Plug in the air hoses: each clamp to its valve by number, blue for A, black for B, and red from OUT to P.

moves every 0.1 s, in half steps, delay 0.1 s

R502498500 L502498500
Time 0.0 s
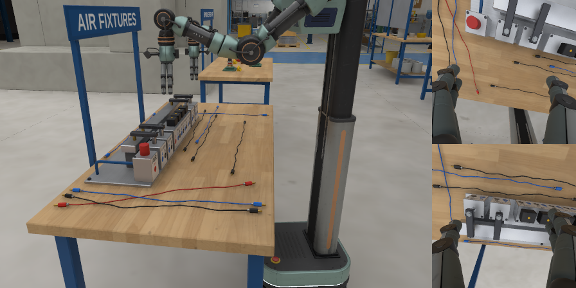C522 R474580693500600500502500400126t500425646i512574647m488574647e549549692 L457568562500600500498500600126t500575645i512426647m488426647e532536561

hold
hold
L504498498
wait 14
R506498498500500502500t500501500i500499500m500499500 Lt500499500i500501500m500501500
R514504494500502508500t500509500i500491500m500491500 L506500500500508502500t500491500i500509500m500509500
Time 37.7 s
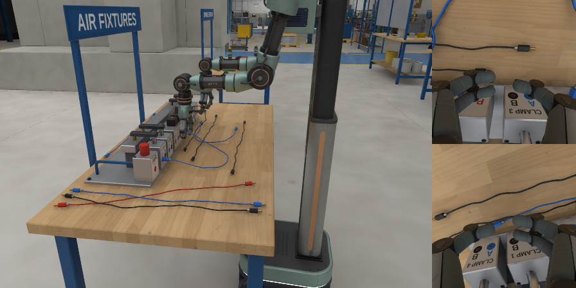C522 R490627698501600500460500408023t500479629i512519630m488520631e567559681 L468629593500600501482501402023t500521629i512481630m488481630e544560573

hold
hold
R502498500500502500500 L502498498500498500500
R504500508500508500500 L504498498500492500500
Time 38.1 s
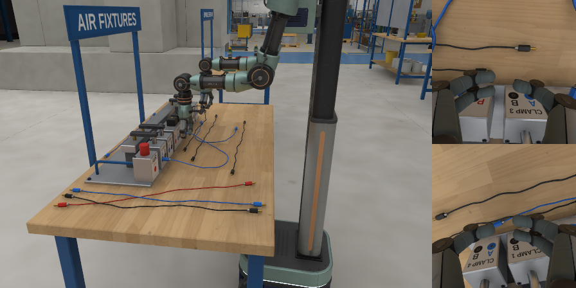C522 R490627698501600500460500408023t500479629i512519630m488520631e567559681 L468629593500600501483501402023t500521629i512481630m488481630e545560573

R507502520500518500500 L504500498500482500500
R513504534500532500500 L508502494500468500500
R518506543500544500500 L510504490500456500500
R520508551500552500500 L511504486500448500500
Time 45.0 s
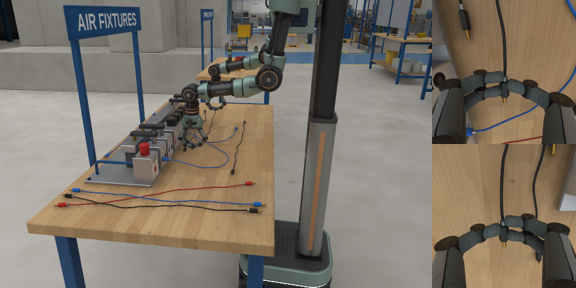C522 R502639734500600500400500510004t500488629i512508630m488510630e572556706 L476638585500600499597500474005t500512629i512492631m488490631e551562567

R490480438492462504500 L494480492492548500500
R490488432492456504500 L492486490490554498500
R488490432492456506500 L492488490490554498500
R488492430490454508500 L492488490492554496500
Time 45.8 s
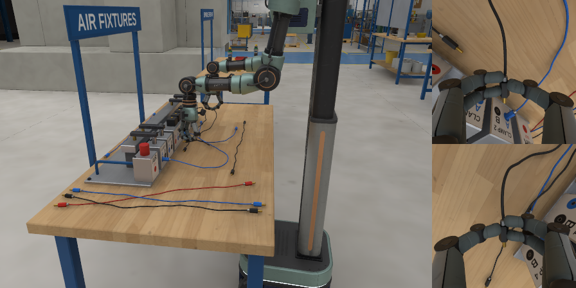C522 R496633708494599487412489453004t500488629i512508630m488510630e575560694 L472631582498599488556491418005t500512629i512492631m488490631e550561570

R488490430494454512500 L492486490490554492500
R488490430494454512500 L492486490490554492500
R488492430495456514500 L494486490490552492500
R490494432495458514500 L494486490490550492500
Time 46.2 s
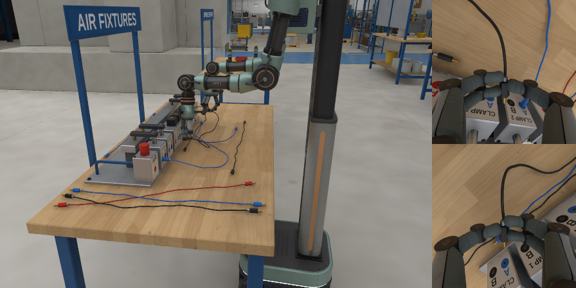C522 R493631693491598480434480428004t500488629i512508630m488510630e575561686 L470628580497598482521483404005t500512629i512492631m488490631e549561571

R490492440494462512500 L494488492492546492500
R492492454496470510500 L496490494494536492500
R495494470498480508500 L498492496494522494500
R499498484498490504500 L500496498496510498500
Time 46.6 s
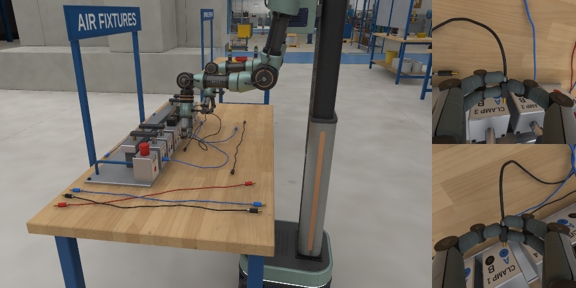C522 R491630681489596474458472414004t500488629i512508630m488510630e574561679 L469626578496597477489477403005t500512629i512492631m488490631e548561572

R500498494
hold
hold
hold
hold
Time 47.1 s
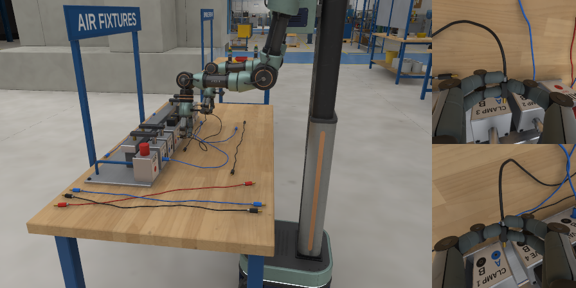C522 R490630679488596473462470412004t500488629i512508630m488510630e574561678 L468626578496597476484475404005t500512629i512492631m488490631e548561573

hold
R502498502
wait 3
B500502505
B500508518
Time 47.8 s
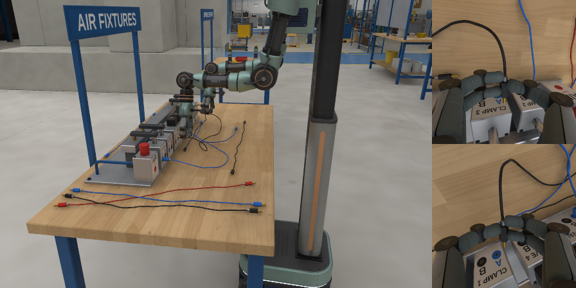C522 R490630679488596473462470412004t500488629i512508630m488510630e574561678 L468626578496597476484475404005t500512629i512492631m488490631e548561573

B500516537
B500524553
B500527561
B500527560
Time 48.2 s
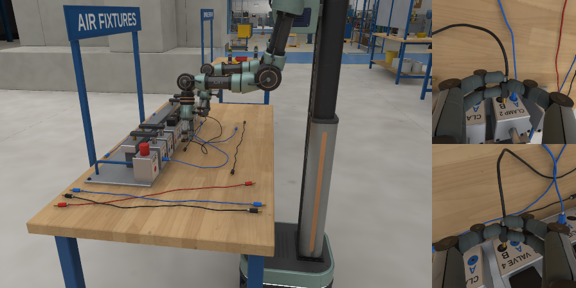C522 R484630665491595471470470409004t500488629i512508630m488510630e567561671 L472625563498597475493475404005t500512629i512492631m488490631e551561563

L502498496502500500500 B500522550
B500515533
B500506515
hold
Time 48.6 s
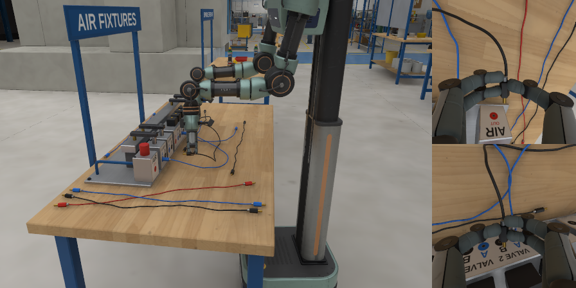C522 R476630637495596472484471406004t500488629i512508630m488510630e558561657 L479626533502597477507476403005t500512629i512492631m488490631e557561548

hold
hold
hold
hold
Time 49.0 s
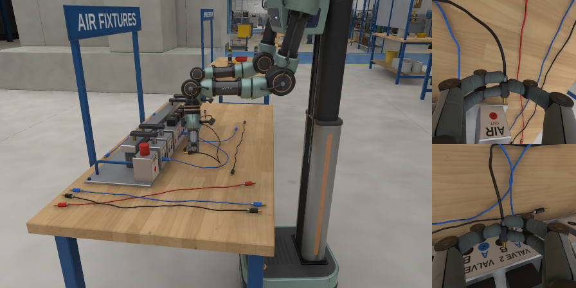C522 R476630639495595471484470406004t500488629i512508630m488510630e558561657 L479625535502597476508476403005t500512629i512492631m488490631e557561548

hold
hold
hold
hold
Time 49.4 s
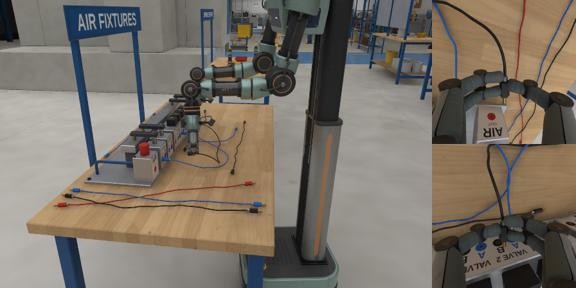C522 R476630638495596471484471406004t500488629i512508630m488510630e558561657 L479626534502597476508476403005t500512629i512492631m488490631e557561548

R500504502
R500510502
R496522504
R494532504
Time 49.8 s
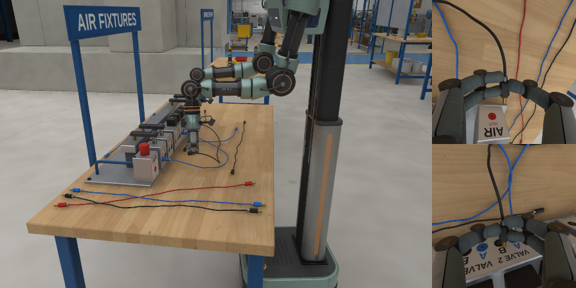C522 R476631638495596471484470406004t500488629i512508630m488510630e557561657 L479626534502597476508476403005t500512629i512492631m488490631e557561548

R492536504
R492534504
R494524502
R498514500
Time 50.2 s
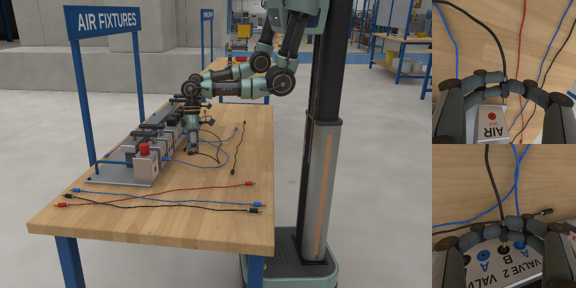C522 R474639639495596471484470406004t500488629i512508630m488510630e553560658 L479626534502597476508476403005t500512629i512492631m488490631e557561548

hold
hold
hold
R500498500
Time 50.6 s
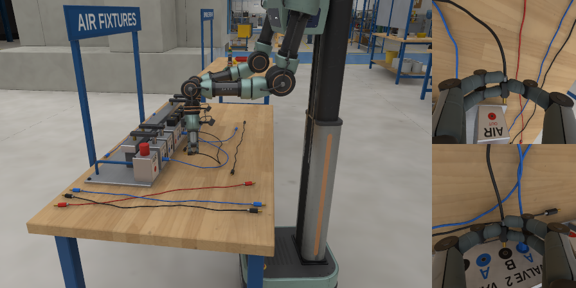C522 R474641639495596471484470406004t500488629i512508630m488510630e552560658 L479626534502597476508476403005t500512629i512492631m488490631e557561548

R494498500
R488498502500498500500
R486498502
R484498503
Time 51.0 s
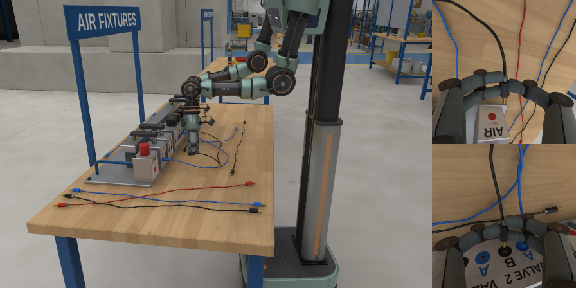C522 R472641639496596471485470406004t500488629i512508630m488510630e551559658 L479626534502597476508476403005t500512629i512492631m488490631e557561548

R482498503
R482498505
R482498505
R476496505500500500500
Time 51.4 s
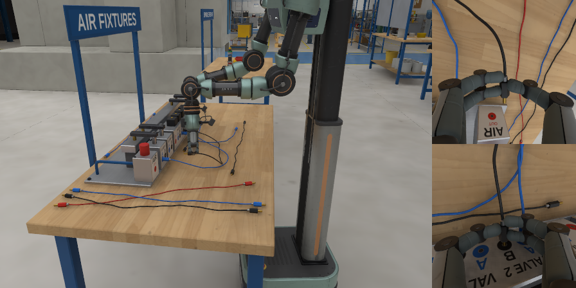C522 R468641640496596471485470406004t500488629i512508630m488511631e546558659 L479626534502597476508476403005t500512629i512492631m488490631e557561548

R468494507
R462492507
R456492510
R458492507
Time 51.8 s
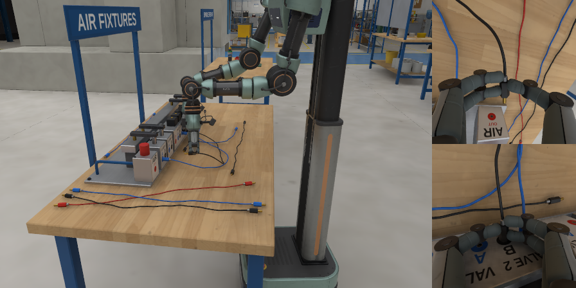C522 R466641640498596471484471406004t500488629i512508631m488511630e541556659 L480625534502597476508476403005t500512629i512492631m488490631e557561548

R456492510
R454492510
hold
hold
R470494507
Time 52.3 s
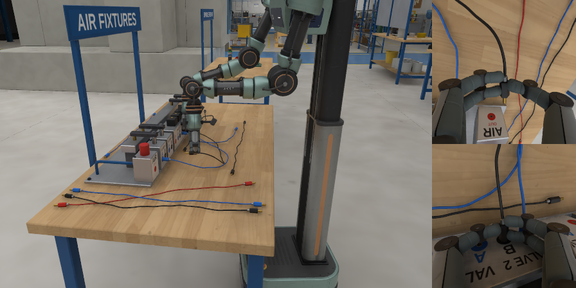C522 R466641640498596470485471406005t500488629i512508631m488511630e539555660 L480625534501597476508476403005t500512629i512492631m488490631e557561548

R482494505
R494496502
R506496500
R506498500
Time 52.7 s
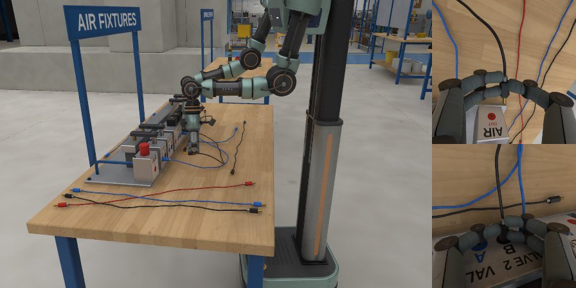C522 R466641640496596471485471406004t500488629i512508631m488510631e542557659 L479626534502597476508476403005t500512629i512492631m488490631e557561548

R506498500t500525480i500478485
hold
hold
hold
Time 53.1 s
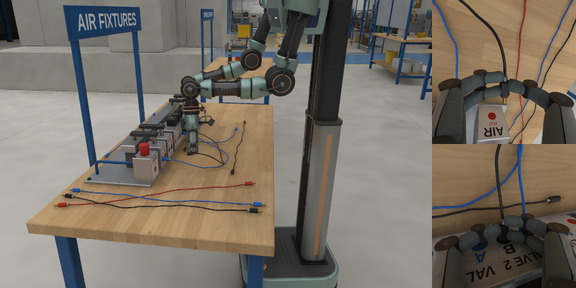C522 R466641640495596471485471406004t500488629i512508631m488510631e543557659 L479626534502597476508476403005t500512629i512492631m488490631e557561548

Rt500518485i500485489m500483489
Rt500504495i500500496m500497496
Rt500493500i500510499m500508499
Rt500491501i500512499m500510499
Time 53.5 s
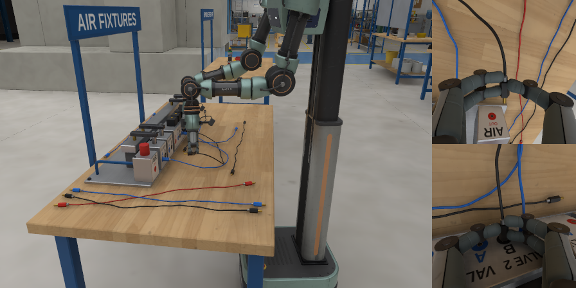C522 R466641640496596471485471406006t500487629i512509630m488511631e544557659 L479626534502597476508476403005t500512629i512492631m488490631e557561548

Rt500490502i500512501m500510500
Rt500495501i500506501m500505501
Ri500502501m500501501
Rt500501499
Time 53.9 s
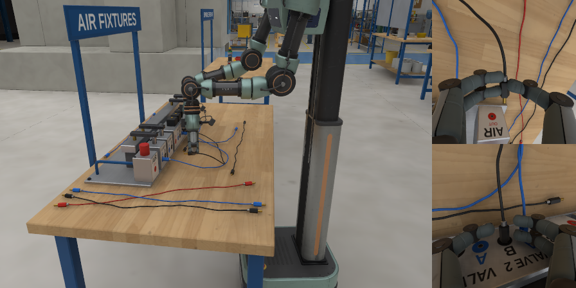C522 R467641640496596471485471406025t500478630i512520630m488521631e544557659 L479626534502597476508476403005t500512629i512492631m488490631e557561548

R500498500m500499500
hold
R500498500
R500496500
R500490502
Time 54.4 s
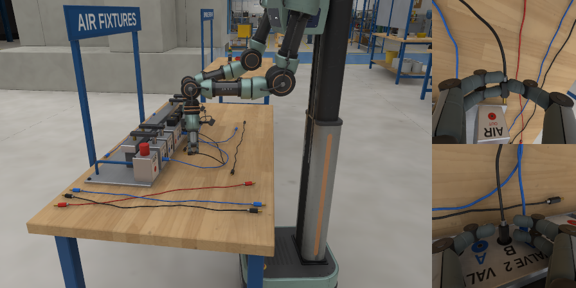C522 R466641640496596471485470406024t500479629i512520631m488520631e543557659 L479626534502597476508476403005t500512629i512492631m488490631e557561548

R502484504
R506472508
R510460510
R516452507
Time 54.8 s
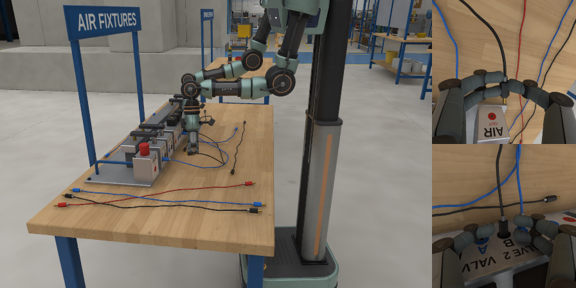C522 R466637641496596471485470406024t500479629i512520631m488520631e545558660 L479626534502597476508476403005t500512629i512492631m488490631e557561548

R520450503
R520460501
R516470499
R510484498
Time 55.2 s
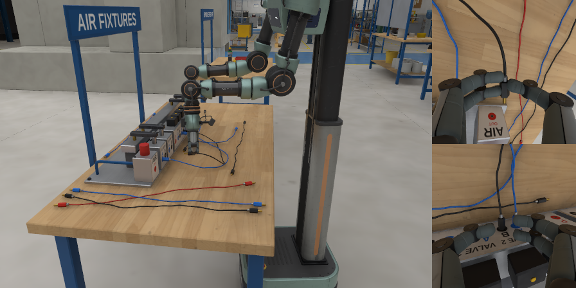C522 R470628642496596471485471406024t500479629i512520631m488520631e551560660 L479626534502597476508476403005t500512629i512492631m488490631e557561548

hold
hold
hold
B500500499
B500500490
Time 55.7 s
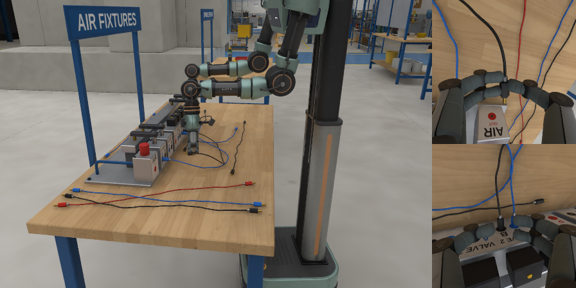C522 R471627642496596471485470406024t500479629i512520631m488520631e552560660 L479626534502597476508476403005t500512629i512492631m488490631e557561548

B501500473
B501500454
B501500443
B501501440
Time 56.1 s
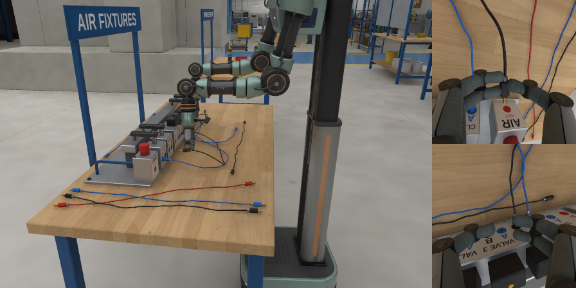C522 R475627652493596471476471407024t500479629i512520631m488520631e556560662 L473626545500597476499476403005t500512629i512492631m488490631e553561550

B501501445
B501500458
B501500477
hold
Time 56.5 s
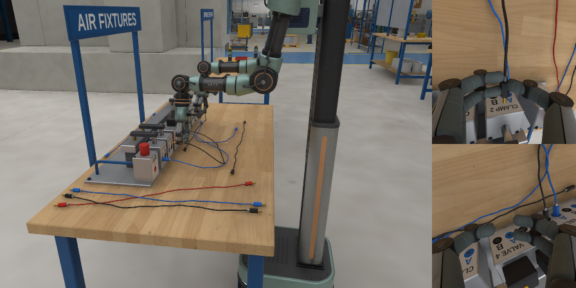C522 R482627669489595472463470412023t500479629i512520631m488520631e565560667 L465626562496597476485476404005t500512629i512492631m488490631e545561557

hold
hold
R502498500
hold
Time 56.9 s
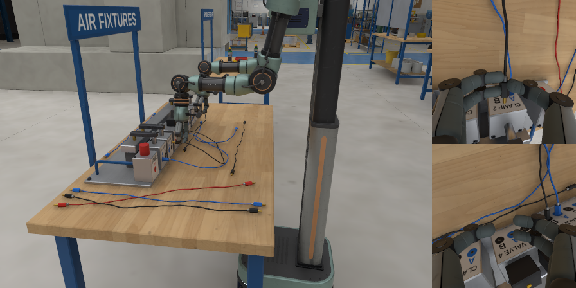C522 R482627669489596473463470412023t500479629i512520631m488520631e566560667 L465626562496597476484476404005t500512629i512492631m488490631e544561557

hold
hold
hold
L502500500
L500510502
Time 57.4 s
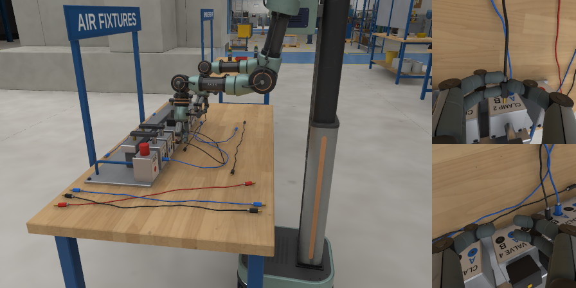C522 R483627669489596472463470412023t500479629i512520631m488520631e566560667 L465626563496597476484476404005t500512629i512492631m488490631e544561557

L496522504
L490538506
L488548506
L486550504
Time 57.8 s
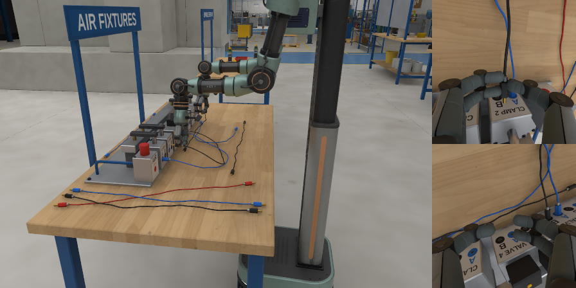C522 R483627669489596473463470412023t500479629i512520631m488520631e566560667 L464630563496597476484476404005t500512629i512492631m488490631e542560558

L488544502
L492530502
L498516500
L500506500
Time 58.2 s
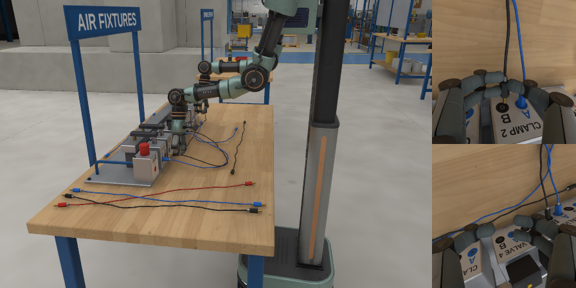C522 R482627669489596473463470412023t500479629i512520631m488520631e566560667 L461640564497597476484476404005t500512629i512492631m488490631e537559559

hold
L502498500
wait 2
L500498500500502500500
L496498500
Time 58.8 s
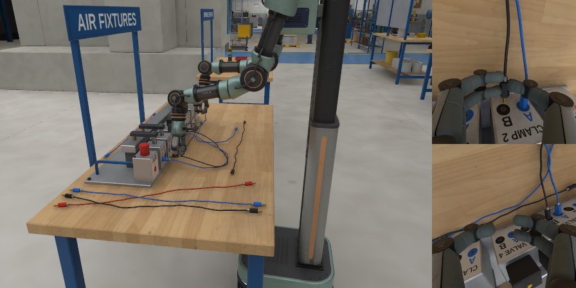C522 R483627669489596473463470412023t500479629i512520631m488520631e566560667 L461641564496597476484476404005t500512629i512492631m488490631e536559559

L488498500500504500500
L484498501500504498500
L484498501
L484498503500502500500
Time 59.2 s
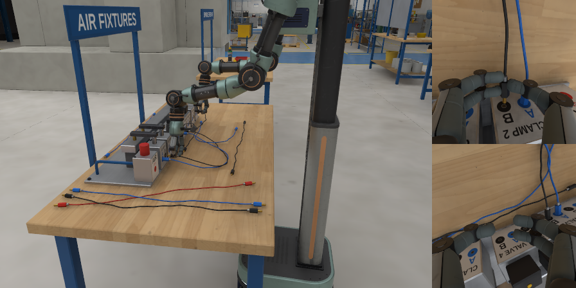C522 R483627669489596473463470412023t500479629i512520631m488520631e566560667 L459641564496597476482476405005t500512629i512492631m488490631e534558559

L482498503
L480496503
L474494503
L468494505
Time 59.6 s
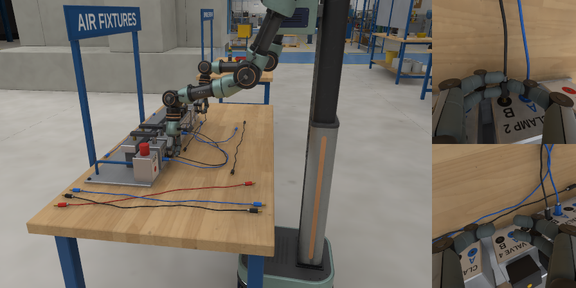C522 R483627669489596473463470412023t500479629i512520631m488520631e566560667 L456641565497597476481476405005t500512629i512492631m488490631e530557559

L462494507
L454492508
L452490508
L456492508
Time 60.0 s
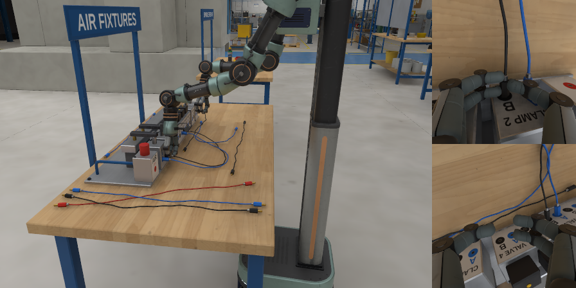C522 R483626669489596473463470412023t500479629i512520631m488520631e566560667 L453641565498597476481476405005t500512629i512492631m488490631e524554560

hold
hold
hold
L470494505
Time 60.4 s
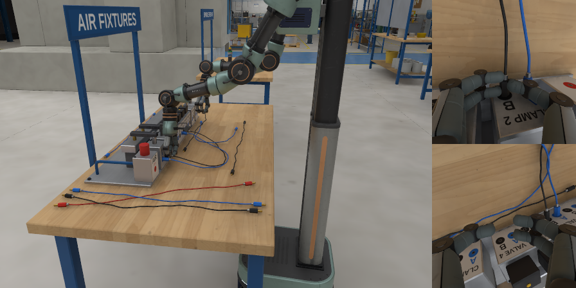C522 R484626669489595473463470412023t500479629i512520631m488520631e566560667 L453641565498597476481476405005t500513629i512492631m488490631e523553561

L482494503
L496496500
L506498500
L506498500
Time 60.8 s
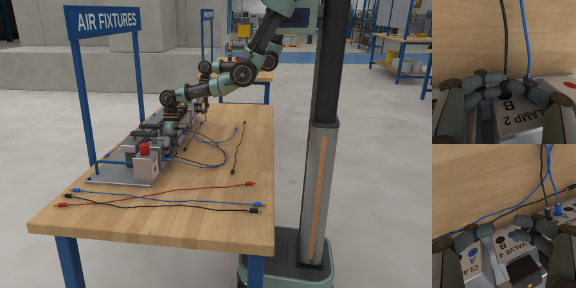C522 R482627669489596473463470412023t500479629i512520631m488520631e566560667 L453641565496597476481476405004t500513630i512492631m488490631e526555560

L506498500
hold
hold
R508490512508500498500 Lt500474479
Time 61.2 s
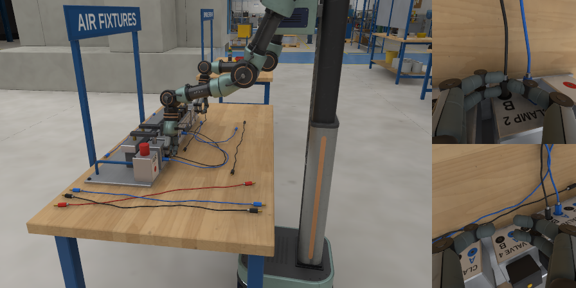C522 R482627669489596473463471412023t500479629i512520631m488520631e566560667 L453641565496597476481476405004t500513630i512492631m488490631e528556560

R517482525516500493500 Lt500481485i500515489m500517489
R528472543528500489500 Lt500495495i500500496m500502496
R532466555534500487500 L504498500t500507500i500490499m500492499
R530468551532500487500 Lt500509501i500488499m500490499
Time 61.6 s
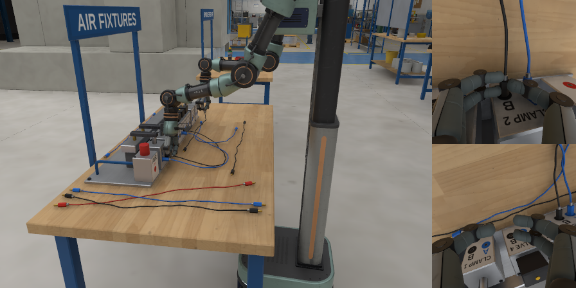C522 R486623676495599486461485409023t500479629i512520631m488520631e567560666 L453641565496597476481476405006t500513629i512491630m488489631e528556560

R523478535522500491500 Lt500510502i500487501m500490500
R513488520512500496500 L502492502t500505501i500494501m500495501
L502484504t500501500
L504472506t500499499i500501500
